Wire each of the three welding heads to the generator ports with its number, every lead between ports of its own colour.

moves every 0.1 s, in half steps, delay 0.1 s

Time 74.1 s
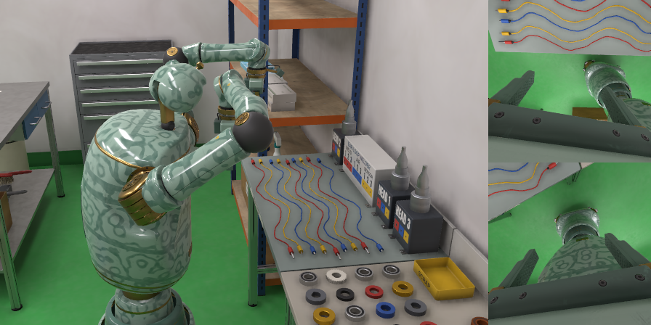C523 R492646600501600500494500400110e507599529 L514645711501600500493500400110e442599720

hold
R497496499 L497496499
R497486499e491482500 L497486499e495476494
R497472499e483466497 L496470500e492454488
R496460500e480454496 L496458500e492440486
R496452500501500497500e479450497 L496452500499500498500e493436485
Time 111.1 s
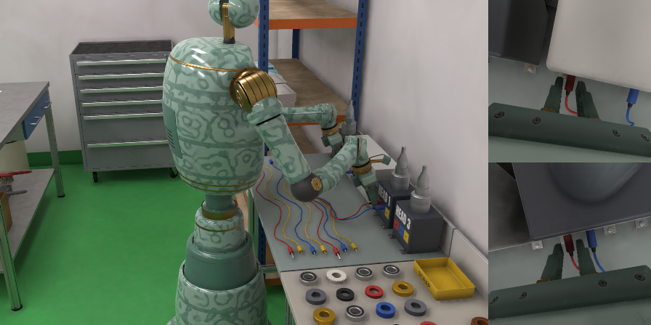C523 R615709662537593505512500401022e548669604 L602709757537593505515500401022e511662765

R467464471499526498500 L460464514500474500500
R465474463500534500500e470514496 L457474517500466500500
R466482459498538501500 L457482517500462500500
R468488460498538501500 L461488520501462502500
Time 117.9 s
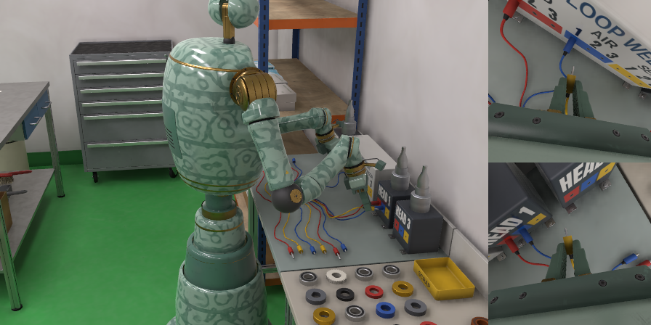C523 R605702635537593492479499402012e533671592 L593702717539592507540490409012e510669746

R518506525502464499500 L530506436496530500500
R517508523502466499500 L528508441497528497500
R513510518500474500500 L523508454497520499500
R510506513500482500500 L515504471497514499500
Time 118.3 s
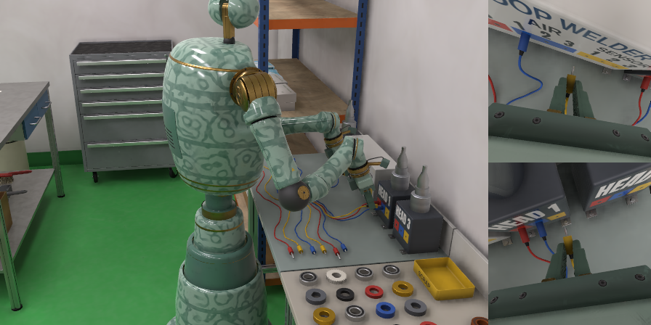C523 R609703641537593502505500400012e538668589 L600704703539592496519487403012e517665741

R505502506 L507502486
R502500504
hold
hold
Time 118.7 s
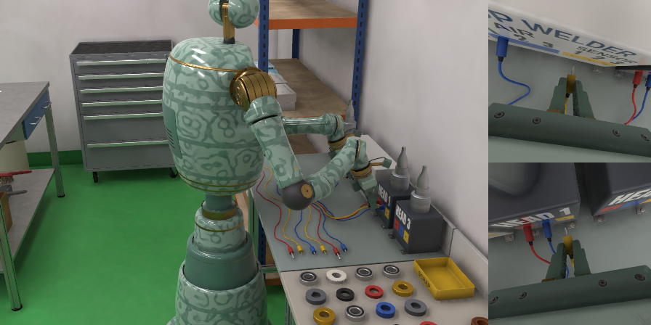C523 R611704643537593505513500401012e540667589 L602705699539592492513486402012e519663740

R500514500 L502516499
R503530501 L506532499500498500500
R509534500 L512534501
R513526500500502500500 L516528501500498500500
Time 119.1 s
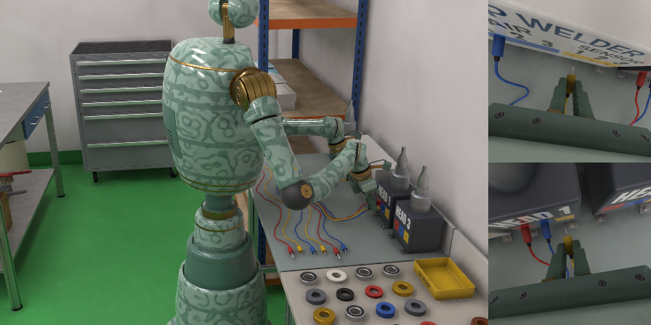C523 R611708643537593505513500401012e539667589 L603708699539592493514486402012e519663739

R518514501 L519516502
R521504502 L521504503500498500500
R526498504 L526498504
R528498505 L528498505
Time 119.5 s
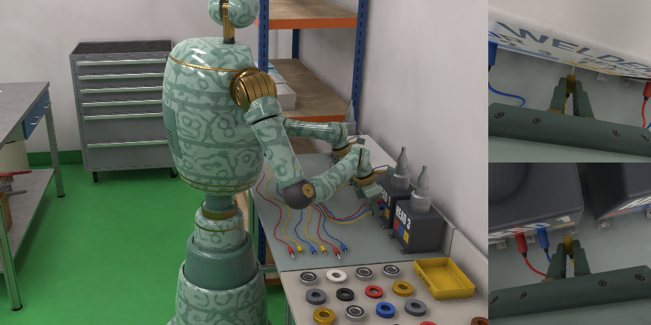C523 R615712643537593504512500401012e541667591 L607712700539592493515486402012e522661737

R528496503501500497500 L526496504501500497500
R525496502 L524496504
R528496503501500493500 L526496504501500493500
R528498503 L524496504
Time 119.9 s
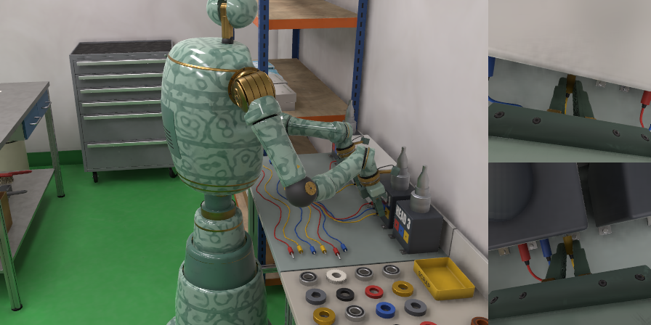C523 R618711644536593505513500401012e544667593 L611712700538592493515487402012e526658735

L524496504
R525498502501500493500 L523496503499498494500
hold
hold
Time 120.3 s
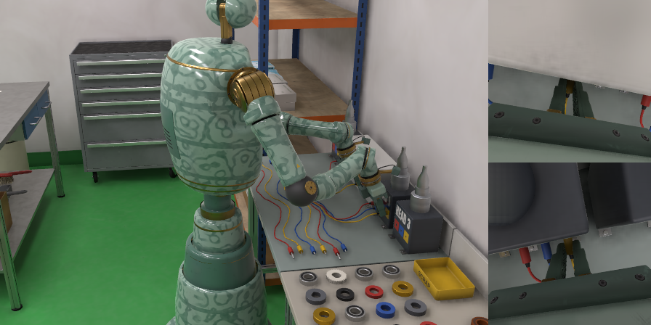C523 R619711644537593504512500401012e544667594 L611712700538592493515487402012e526657735

R512498501501500497500 L512498501500498496500
R500498500502500499500 L500498500499500498500e494504511
R496500500 L497498499e496504511
R496500500 L496500500
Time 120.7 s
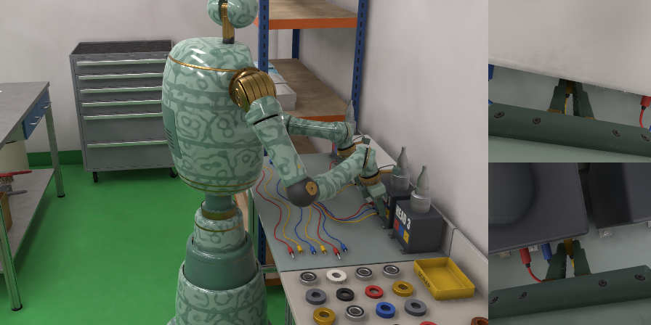C523 R619711644537593505512500401012e544667593 L611712700538592493515487402012e525658736

R496500500500500500500
hold
hold
R498500501 L498498501
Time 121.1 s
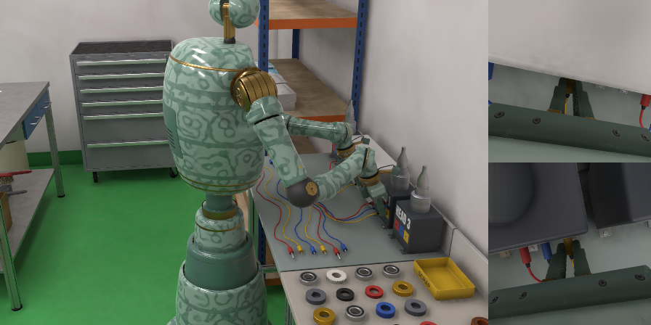C523 R619711644537593505512500401012e543667593 L611712700539592493514486402012e525658737

R498500501498500501510 L498498501501500502510
hold
R500498500500500500500
L500500500
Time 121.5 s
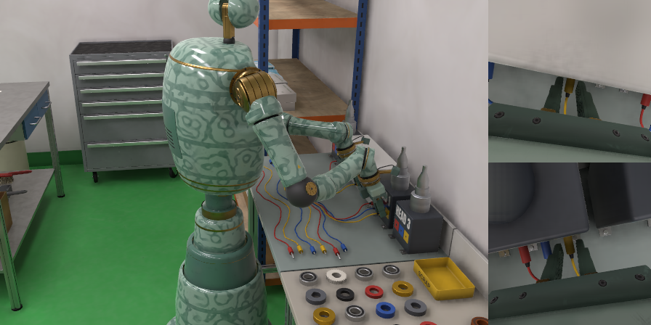C523 R618712644537593504512500401022e543667593 L611712700539592493514487402022e525658737

R497496499 L500498500
R492480497 L494484501
R483466497500504500500 L484468508500496500500
R473460488500516500500e491500489 L469462523500486500500
R465464481500528500500 L457464542503476501500
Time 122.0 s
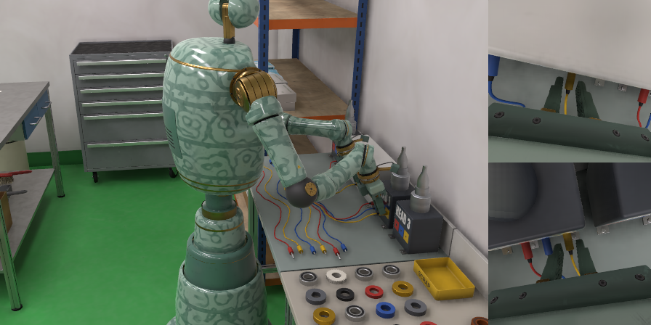C523 R617708643537593504511500401022e543667592 L609709701539592493516487402022e524659738

R463474477500534500500 L453472555503470501500
R464482475500538500500 L451482562504466500500
R466488474498538501500 L452488564505464502500
R468492473498538501500 L454492563503464503500
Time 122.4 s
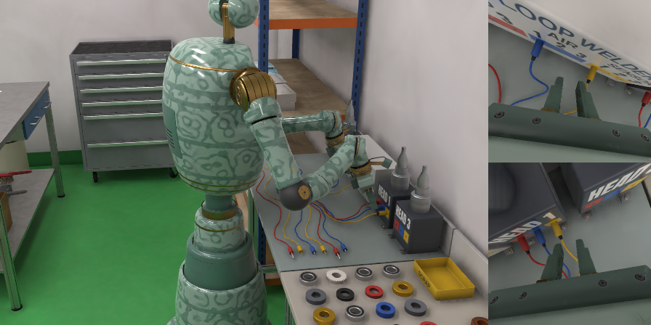C523 R609702638537593496488501401022e538669592 L600703712539592503535488407022e515666743

R469496475500538500500 L455494565503464503500e461520511
R469498475499538498500 L455498565503464503500e463518510
R471500476497538499500 L458500566503464503500
R473504475498538501500 L459504565503464503500
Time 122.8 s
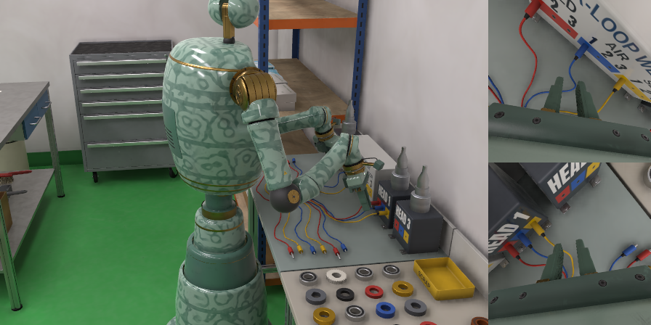C523 R602701633535593486461501408022e531673595 L590701725535592514558490419022e507670745

R473506475500538500500 L459506565503464503500
R473508475500538500500 L460508567503464503500
R473508475498538501500 L460508567503464503500e475510503
R475508474497538499500 L460510567503464503500e476510505
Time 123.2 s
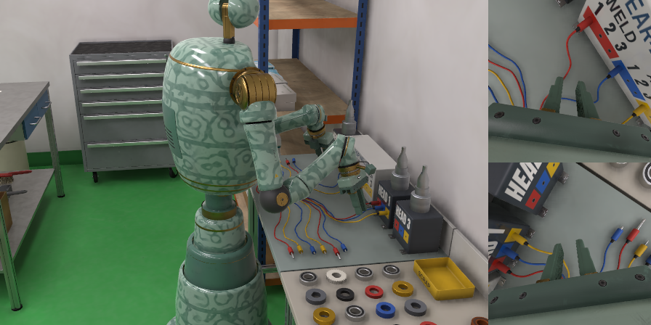C523 R597702627529593477436501423022e524676602 L581702739529593524577493437022e499674744

R475508474497538499500e476510529 L460510567503464503500e478508499
R473508475500538500500e476506529 L461508564504464505500e480506496
R473510475500538500500 L461508564503464505500e483504497
R476512476500538500500 L461510564502464504500e484504499
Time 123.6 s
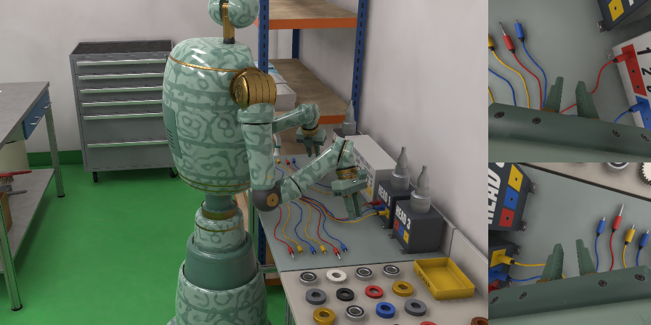C523 R591705621521593469417500444022e518678609 L573704753519593533591496460022e494675745

R473516475498538501500 L459516565502464504500e482506504
R471522476497538499500 L458524563502466504500
R470528474497536499500 L458530561502466504500
R471532476500536500500e475500522 L459532559502468504500
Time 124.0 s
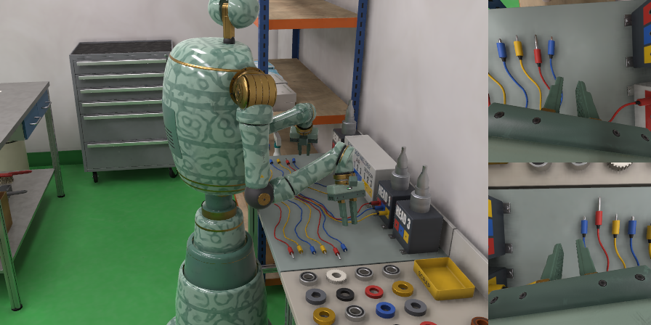C523 R585708616511593464405500470022e513679614 L564708767507593537599498485022e491676745

R476530482500528500500e481500520 L468528545501476502500
R483522488500518500500 L478522530501484502500
R492510493500508500500 L490510516501490502500
hold
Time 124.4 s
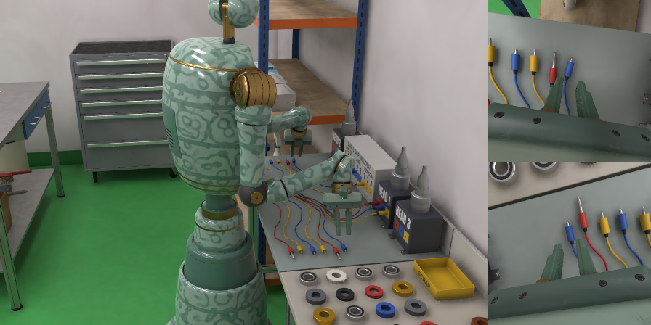C523 R580715612503593463400500490022e509679617 L557714777498593537600500504022e487677748

hold
hold
R501510493499498498500 L499508507499506498500
R501520484499496498500 L500520513499510498500
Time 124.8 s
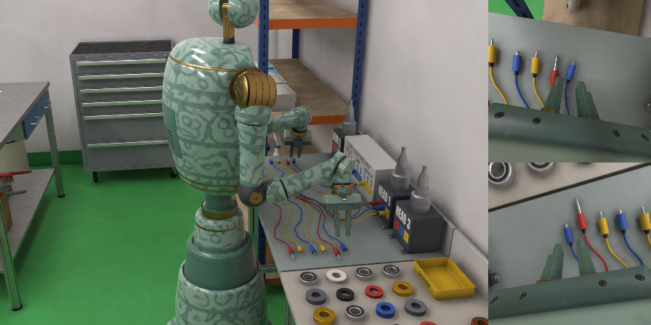C523 R580715612503593463400499491022e509679617 L557715778497593537600501506022e488677748

R500528480500496500500 L498528519500512500500
R500530485500496500500 L498532519500510500500
R499528489 L497530512499506498500
R499522494 L498524505e492496521
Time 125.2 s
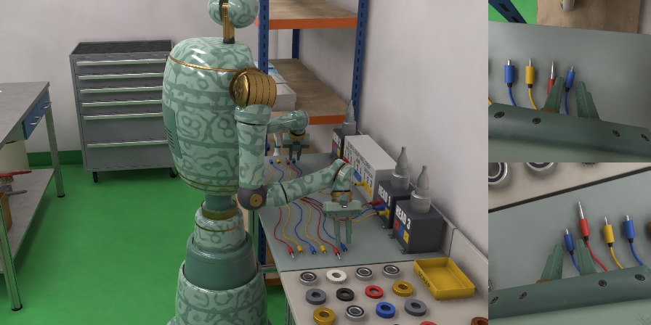C523 R580721608504593462401500489022e508679610 L557720782501593538600500498022e485676754

R500512496 L499512503
hold
hold
R500504500500500500478 L500504500501500502478
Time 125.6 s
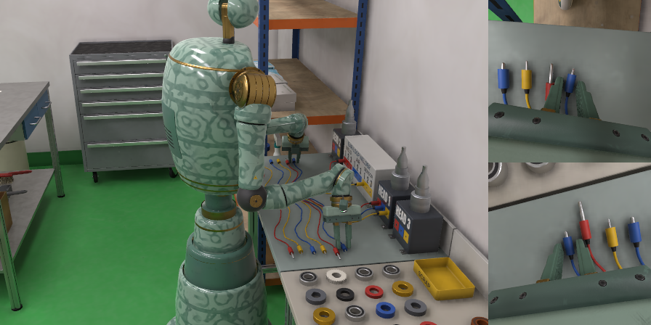C523 R580723607505593463401500488022e508678608 L557723782502593537600499497022e484675756

hold
L500504500500500500500
hold
hold
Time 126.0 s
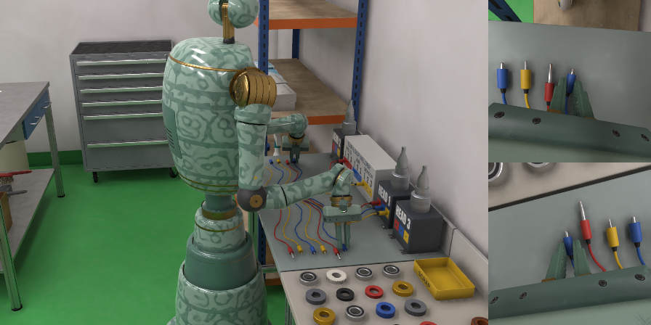C523 R581723608505593462401501488012e508678608 L557723782502593537600499497012e484675756

hold
R502484499501496502500 L501488497501502502500
R505464502500492504500e507502510 L507472490501506502500
R515444504498482505500 L517450475500514500500
R523438503499472507500 L524440461499522498500
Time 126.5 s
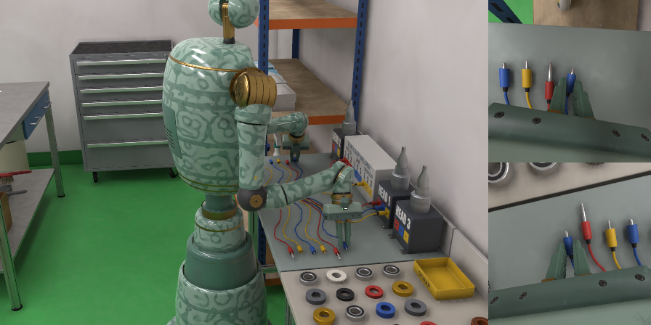C523 R581720608505593463401500485012e509679609 L557720781502593538600500495012e484676756

R528450503499466507500 L531448448500528500500
R528466505497464508500 L535464442500532500500e521498488
R528474505495462509500 L539472440500534500500e522496494
R528476505497462508500 L536476439499534498500e522496494
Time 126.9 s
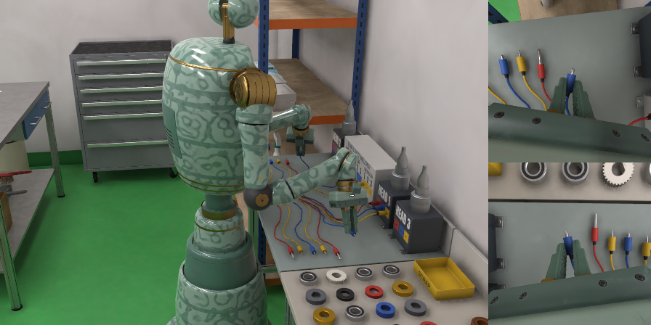C523 R586709608509592463407494462012e514679611 L564710771510593537597499475012e488676751

R528478503496464506500 L536478439499534498500e523496492
R528480503496464506500 L536480439499534498500e523496494
R528482505494464507500 L539482440498534501500e527494496
R528486505494464507500 L538488439498534501500
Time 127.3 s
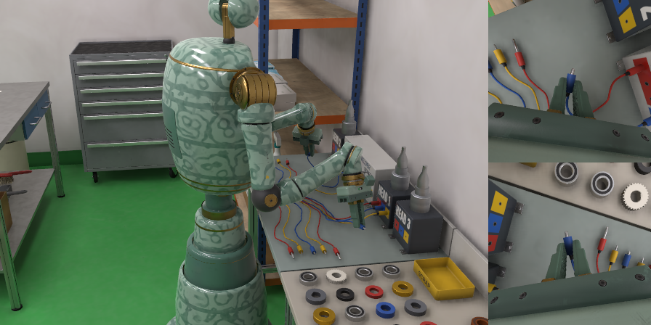C523 R593704609515592463422488439012e520678606 L572705758520592533588499452012e492675750

R528490505494464507500e527484459 L538490439499534498500
R528494503494464505500e528482452 L536492439499534498500
R526498504494464505500 L534494440499534498500
R526498504495464504500 L535498442497532499500
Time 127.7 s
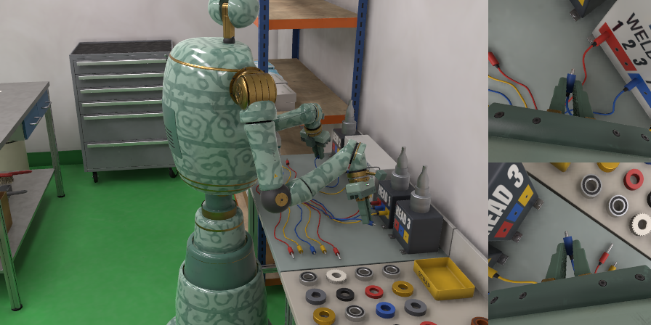C523 R599702610520591463442481421012e526675599 L580703745527592527572499431012e499673749

R528498503495462504500 L537498441498534501500
R528500503493462503500 L536498439498534501500
R528502503493464503500 L537498437499534498500e535482499
R527500505493464503500 L536500439499534498500
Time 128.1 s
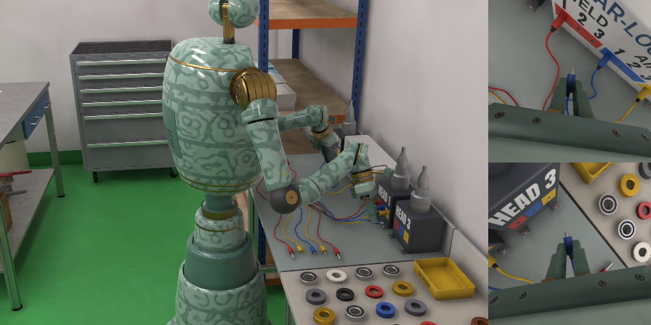C523 R605702611528590465466475409012e532670590 L588703732532593519553499415012e505671748

R527500505492464502500 L535502442497534499500
R526504504494464501500 L535502442497532499500
R528506503494464501500 L535504442499532498500
R525508502494466501500 L530508446500530500500
